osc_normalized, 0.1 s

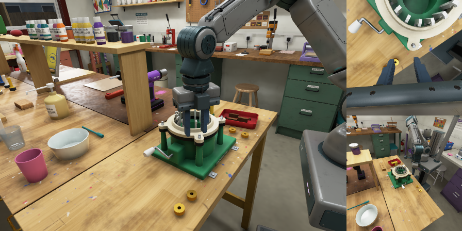R 472 188 1029, 0 0 -100, -73 -68 0, 38. Camera 316 643 1312, 39 -80 -44, -91 -42 -4

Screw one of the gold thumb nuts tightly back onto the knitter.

[-0.006, 0.142, -0.097, 0.010, 0.003, 0.205, 0.26]
